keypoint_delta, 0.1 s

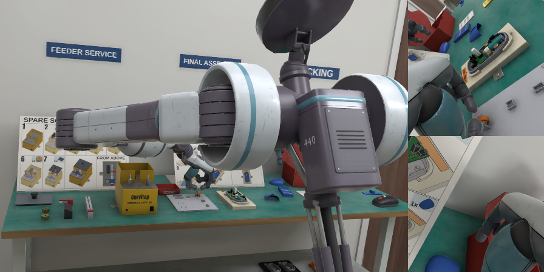R 391 440 1899, 20 98 -3, 14 0 99, 40, tips 21 16 153, 21 100 155, 9 54 93. L 23 523 1596, -7 97 25, -90 5 -44, 3, tips 24 -41 133, 27 -75 136, 9 -54 93. Base. Camera 563, 2 19 98, 100 -9 0

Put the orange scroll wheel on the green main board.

R500500500500501495501501504t500501500i500499500m500500499 L500508500504499502496499498t500500500i500500500m500500500 B500500500
